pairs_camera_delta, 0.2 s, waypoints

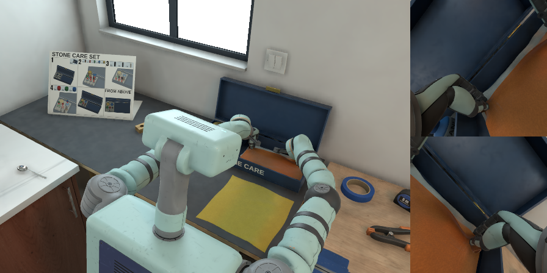R 370 101 1296, 6 72 69, 52 -61 60, 0, tips 13 33 105, 18 42 106, 4 40 105. L 200 36 1379, 6 72 69, -52 61 -60, 0, tips 14 -30 105, 18 -41 105, 4 -38 104. Base. Camera 849, 3 -82 -57

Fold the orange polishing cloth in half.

R: position x=-1 y=+0 z=+0 grip=+1 thumb thumb_x=+5 thumb_y=+39 thumb_z=-25 index index_x=-3 index_y=-26 index_z=-16 middle middle_x=+1 middle_y=-14 middle_z=-8 | L: position x=-1 y=+1 z=+0 thumb thumb_x=+5 thumb_y=-39 thumb_z=-23 index index_x=-4 index_y=+27 index_z=-17 middle middle_x=+0 middle_y=+11 middle_z=-7 | base forward=+0 left=+0 turn_left=+0.0
